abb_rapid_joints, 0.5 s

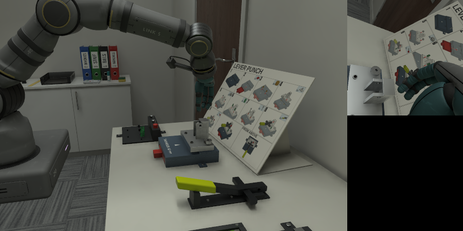R joints 10 38 6 69 30 59 -66, 591 29 172, -11 0 -99, 66 75 -7, 36, tips 13 15 104, 20 64 105, 5 64 105. Torso joints 502. Base. Camera 365 -678 385, 18 93 -31, 98 -20 -1
MoveAbsJ [10.4,38.4,5.7,69.3,29.7,59.2,-66.1], vmax, fine, tool0;
g_MoveTo 36.4;
Set_thumb [12.7,15.0,104.4];
Set_index [19.8,64.1,105.2];
Set_middle [5.0,63.8,104.8];
Set_torso [501.8];
Set_base [0.0,0.0,0.0];

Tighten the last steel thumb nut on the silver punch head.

MoveAbsJ [15.6,47.7,10.9,72.1,34.3,48.4,-84.2], vmax, fine, tool0;
Set_thumb [12.8,14.6,104.6];
Set_middle [5.1,64.1,104.5];
Set_base [0.1,0.0,0.0];
